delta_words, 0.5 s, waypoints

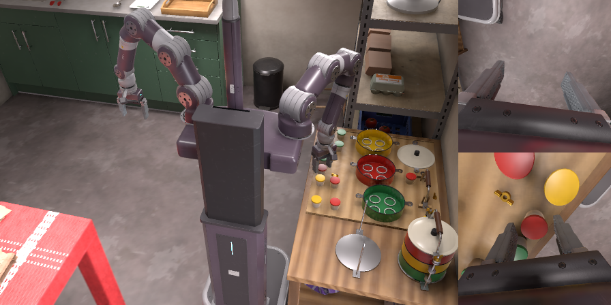R 339 1347 1392, 0 100 1, -90 0 -43, 60. L -469 1129 1539, 0 100 0, -96 0 27, 94. Base. Camera 1396, -3 67 75, 100 5 0

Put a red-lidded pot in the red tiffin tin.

R down 8 tipaway 0 close 22 L left 1 B500500500
